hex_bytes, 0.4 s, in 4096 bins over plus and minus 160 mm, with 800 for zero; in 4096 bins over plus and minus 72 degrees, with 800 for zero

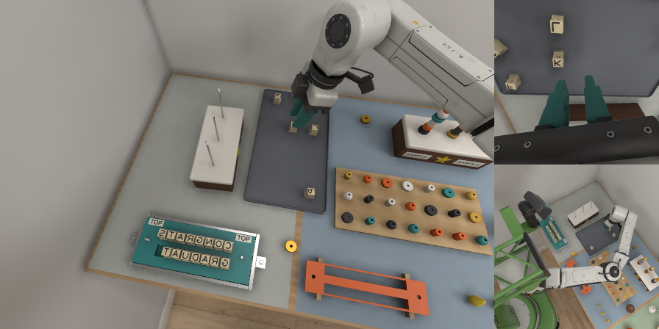R 122 450 342, -18 98 -2, 7 0 -100, 24. Base. Head 11 64. Camera 1350, 0 90 43, 100 0 0

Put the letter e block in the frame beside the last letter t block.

8E656D7E68A27CDB1EBEE800800800800800
